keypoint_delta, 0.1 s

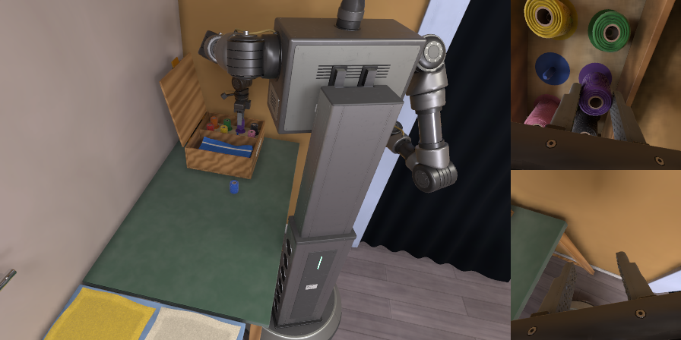R 452 781 1185, -24 72 66, 93 -2 36, 50. L -25 843 1348, 0 100 0, 20 0 98, 36. Base. Camera 969, 4 65 76, 100 -6 0

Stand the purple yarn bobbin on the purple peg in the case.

L500509500498500491502500510
